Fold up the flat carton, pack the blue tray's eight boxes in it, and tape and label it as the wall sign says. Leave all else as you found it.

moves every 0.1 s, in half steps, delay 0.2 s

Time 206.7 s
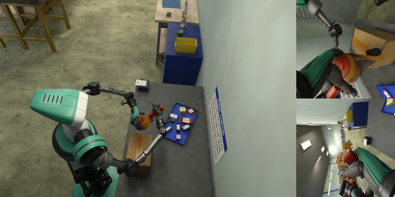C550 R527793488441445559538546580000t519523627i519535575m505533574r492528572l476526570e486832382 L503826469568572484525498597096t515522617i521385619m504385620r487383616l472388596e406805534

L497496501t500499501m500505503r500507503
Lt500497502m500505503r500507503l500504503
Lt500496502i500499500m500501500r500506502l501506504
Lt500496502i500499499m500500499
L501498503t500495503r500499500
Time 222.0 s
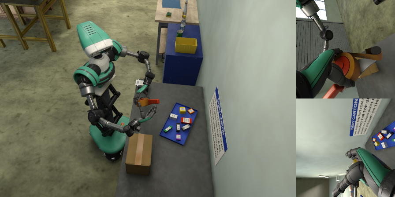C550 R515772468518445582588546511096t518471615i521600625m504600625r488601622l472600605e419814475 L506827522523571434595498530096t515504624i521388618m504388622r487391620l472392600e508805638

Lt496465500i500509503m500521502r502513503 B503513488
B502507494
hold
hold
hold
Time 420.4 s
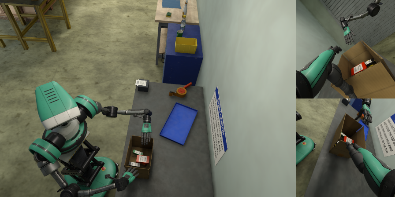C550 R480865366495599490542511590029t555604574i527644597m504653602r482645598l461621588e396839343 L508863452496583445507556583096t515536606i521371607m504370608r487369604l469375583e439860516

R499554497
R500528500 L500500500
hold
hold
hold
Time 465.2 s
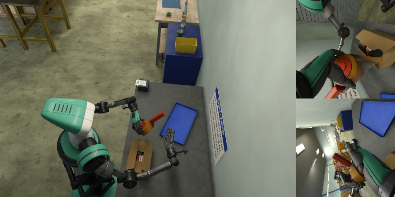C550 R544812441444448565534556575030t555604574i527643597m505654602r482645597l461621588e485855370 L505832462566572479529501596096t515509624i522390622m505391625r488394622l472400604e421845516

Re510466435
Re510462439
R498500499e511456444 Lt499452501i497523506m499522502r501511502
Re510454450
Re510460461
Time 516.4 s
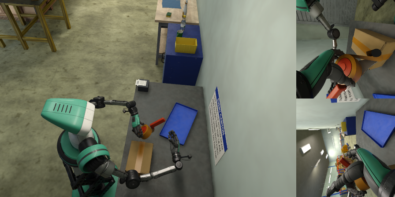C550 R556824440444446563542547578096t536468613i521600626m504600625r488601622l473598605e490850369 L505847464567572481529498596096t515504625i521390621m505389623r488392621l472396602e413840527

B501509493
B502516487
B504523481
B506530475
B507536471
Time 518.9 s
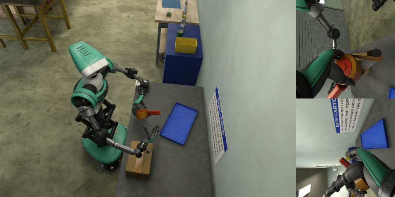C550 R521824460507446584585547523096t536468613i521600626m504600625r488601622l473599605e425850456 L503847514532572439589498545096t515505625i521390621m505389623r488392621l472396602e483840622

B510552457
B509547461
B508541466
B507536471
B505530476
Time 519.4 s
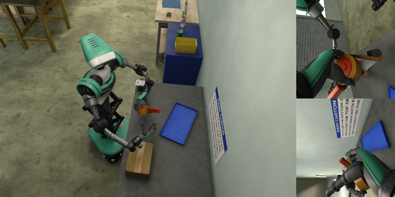C550 R518824466518446582588547511096t536468613i521600626m504600625r488601622l473599605e422850477 L507847522523572435595498532096t515505625i521390621m505389623r488392621l472396602e503840632

B504523481
B502515487
B501509493
hold
hold
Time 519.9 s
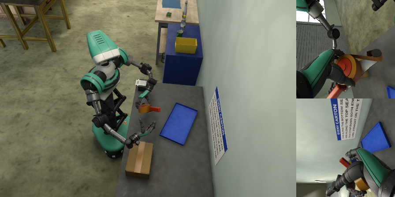C550 R517824469523446581588547507096t536468613i521600626m504600625r488601622l473599605e421850486 L509847525520572434596498527096t515505625i521390621m505389623r488392621l472396602e512840636

hold
Lt496456499i499519504r502511503
hold
hold
hold
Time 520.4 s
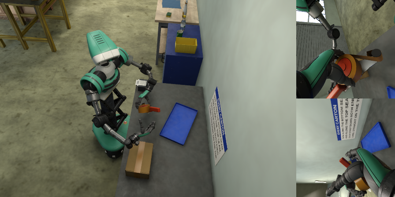C550 R516824468522446581588547507096t536468613i521600626m504600625r488601622l473599605e421850486 L509847525520572434596498527096t515505625i521390621m505389623r488392622l472396602e512840636

hold
L500500500500500500500
R500508500e505510504 L500508500e497512497
R500522500e508528508 L499520502e496532494
R500538500e511548509 L499536502e497554492
R502550501e511560509 L502548501e499564493
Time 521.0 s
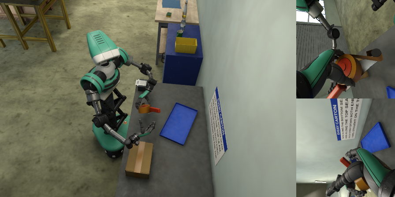C550 R516827468523446581588547506096t536468613i521600626m504600625r488601622l473599605e422852487 L508851525520572434596498527096t515505625i521390621m505389623r488392622l472396602e512843635

R503556499e510562508 L500554500500500500500e500566496
R500550500502500501500e507560505 L500548500e503560497
R499546502e505558504 L497544501e503556497
R497538501500500500500e504556502 L497538501e506552496
R499542502e506556500 L499540502499500502500e506554496
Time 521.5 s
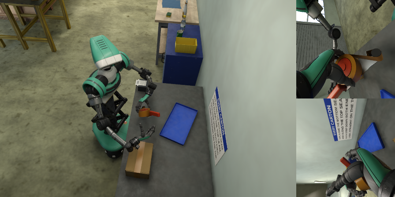C550 R517839468523446581588547507096t536468613i521600626m504600625r488601622l473599605e424867488 L509863525520573434596498527096t515505625i521390621m505389623r488392622l472396602e512859634

R500540500e506556500 L502538501e509552495
R500540500e506556500 L500538500e509552495
R498536499e504556500 L497536501e510552496
R497536501e504558500 L497536501499500497500e510554496
R497530503e504558500 L497528501e514552493
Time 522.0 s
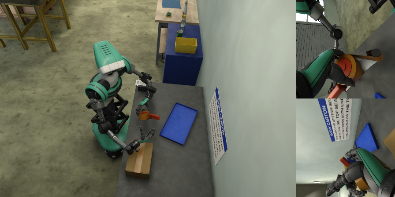C550 R517850468523446581588547507096t536468613i521600626m504600625r488601622l473599605e425881489 L509874525519573434596499527096t515505625i521390621m505389623r488392622l472396602e514873633

R497516503499500497500e507548499 L499514502e514540493
R497502501 L498500504498500499500
R497494501
hold
L497502501
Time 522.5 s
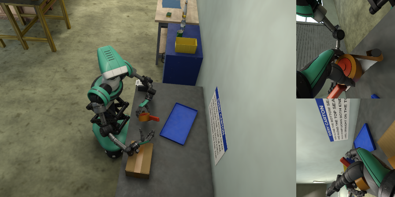C550 R517854468522446581588546506096t536468613i521600626m504600625r488601622l473599605e426890488 L509877525520572434596498527096t515505625i521390621m505389623r488392622l472396602e516880632

hold
Le505492504
Le519472517
Le530454528
Le533446529
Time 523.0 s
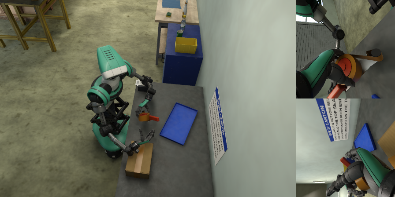C550 R516854468522446581588546507096t536468613i521600626m504600625r488601622l473599605e426890489 L509878525520572434596498527096t515505625i521390621m505389623r488391622l472396602e517878633

Le532444527
Le520458519
hold
hold
hold
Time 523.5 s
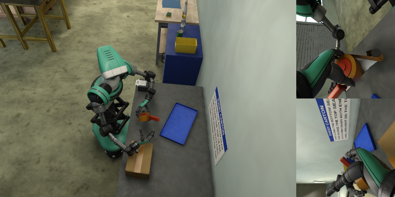C550 R516854468522446581588546506096t536468613i521600626m504600625r488601622l473599605e426890489 L509878525520572434596498527096t515505625i521390621m505389623r488391622l472396602e524867638

hold
L512498507500496500500
L528498516501490503500
L555500529503482508500
L576502541504474512500
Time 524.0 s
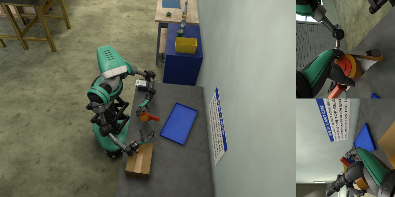C550 R516854468522446581588546507096t536468613i521600626m504600625r488601622l473599605e426890489 L512878527522573436595500531096t515505625i521390621m505389623r488391622l472396602e523867640

L592504549505470513500
L595504553505468513500t497457499m499517502
L596504555505468513500
L593506558505470513500e495484548
L590504564505470513500
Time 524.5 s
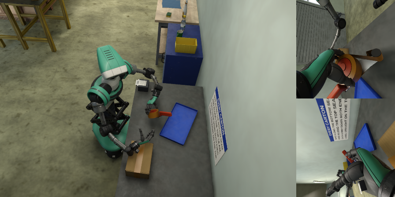C550 R516854469522446581588546506096t536468613i521600626m504600625r488601622l473599605e426890489 L536880540528579446583508555096t515505625i521391621m504389623r488392622l472396602e522866652

L586506569507468514500
L582506573507468514500
L578506578507466514500
L576506582505466513500
L576506582507466514500
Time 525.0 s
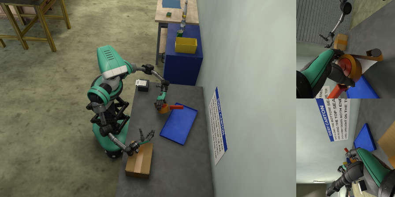C550 R516854469522446581588546506096t536468613i521600626m504600625r488601622l473599605e426890489 L557882559530586460562514577096t515505625i521391621m504389623r488392622l472396602e520862663

L575506581506468516500e490478535
L575506581506466516500
L576506582507466514500
L575506581507466514500
L574506583507466514500
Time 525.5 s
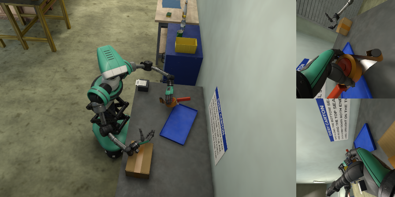C550 R516854469522446581588546506096t536468613i521600626m504600625r488601622l473599605e426890489 L575885578528592472538516591096t515505625i521391621m504389623r488392622l472396602e517858671

L571506584507466514500
L567506582508466516500
L561506582508464516500
L555508581509464515500
L549506581507464514500e501482507
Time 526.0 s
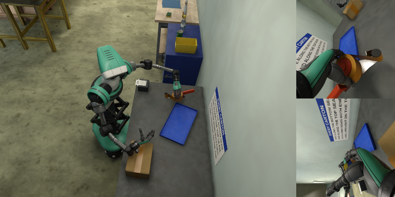C550 R516854469522446581588546506096t536468613i521600626m504600625r488601622l473599605e426890489 L594888602520597487503512599096t515505625i521391621m504389623r488392622l472396602e517856672

L543506579507464514500e505484504
L540508575509466515500e504486500
L535516567507470514500e507492494
L530522554506474511500
L518536536504482506500
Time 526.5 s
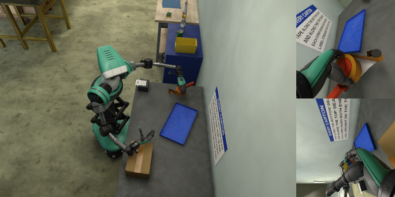C550 R517854469522446581588546506096t536468613i521600626m504600625r488601622l473599605e426890489 L604892621509600497473505596096t514505625i521391621m504389623r488391622l472396602e518852672

L508546516503492503500
L502546505t499457499r502512502
L500536500
L498520499
L498510499
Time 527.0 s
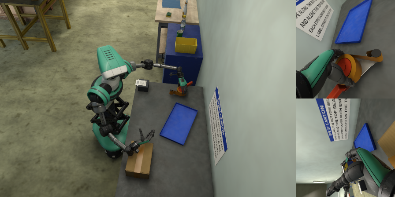C550 R517854469522446581588547506096t536468613i521600626m504600625r488601622l473599605e426890489 L606902625506600499467502594096t514505625i521391621m504389623r488392621l472396602e518855670

hold
hold
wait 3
L498492499
Lt500457499r502512503
L500492500
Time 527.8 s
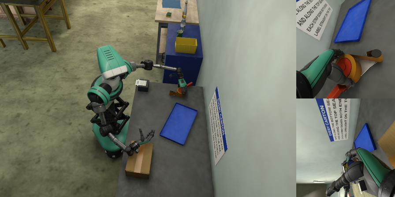C550 R516854469522446581588546506096t536468613i521600626m504600625r488601622l473599605e426890489 L606904625506600499467502595096t514505625i521391621m504389623r488392621l472396602e518856670

hold
hold
Lt499466501i499515504m499514502r502509502
L497496501t499487502i500505502m500505501r501503501l500499500
Lt500501500i500499500m500499500r500499500
Li500499499m500499499r500499499
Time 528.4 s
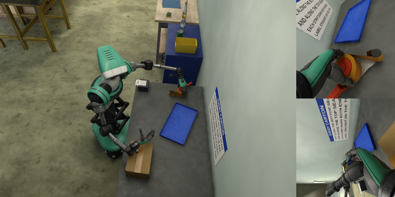C550 R516854469522446581588546506096t536468613i521600626m504600625r488601622l473599605e426890489 L606903624506600499468502595096t515505625i521390621m504389623r487392621l472396602e518856670

Lt500501500i500498499m500498499r500498499l500498499
Li500498498m500498498r500497498l500497498
Lt500503499i500494496m500495496r500495497l500494496
Lt500513494i500488491m500490492r500490493l500492493
Lt500519490i500487491m500490493r500490493l501492494
